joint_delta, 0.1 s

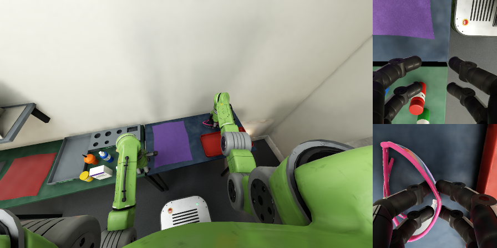R joints 13 13 56 19 147 105 -50, 578 -315 34, 0 0 -100, -100 -7 0, 1, tips 18 -9 147, 18 8 148, -18 9 148, -18 -9 147. L joints -7 -49 74 84 52 -138 60, 357 164 91, 0 0 -100, -100 -1 0, 31, tips 18 23 147, 18 -24 147, -18 -24 147, -18 24 147. Torso joints 795. Base. Head -11 54. Camera 104 -15 781, 57 -11 -81, -20 -98 0

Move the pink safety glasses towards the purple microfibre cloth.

R500501499500500499500499t500513492i500478487m500477487r500522487 Li500500500m500500500r500500500 B500500500
